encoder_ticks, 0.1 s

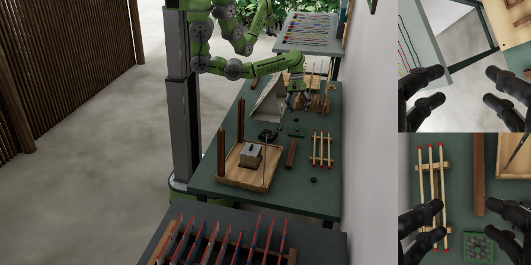R joints -12 -3 67 43 115 124 -36, 581 -188 222, 19 -33 -92, -98 -2 -20, 46, tips 18 -31 146, 18 31 146, -18 31 146, -18 -31 146. L joints 62 26 4 117 121 147 120, 327 666 353, 27 51 -82, -39 -72 -57, 46, tips 19 31 147, 18 -31 147, -18 -31 147, -18 31 147. Torso joints 736. Base. Camera 648 -1805 1085, -30 79 -54, 94 33 -4
1917,2015,2816,2542,3358,3458,1640,46,18,-31,146,18,31,146,-18,31,146,-18,-31,146,2758,2346,2089,3384,3421,3722,3416,46,19,31,147,18,-31,147,-18,-31,147,-18,31,147,736,0,0,2048

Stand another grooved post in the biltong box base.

1927,2075,2707,2502,3412,3401,1682,46,18,-31,146,18,31,146,-18,31,146,-18,-31,146,2758,2346,2089,3384,3421,3722,3417,46,19,31,147,18,-31,147,-18,-31,147,-18,31,147,736,0,0,2048
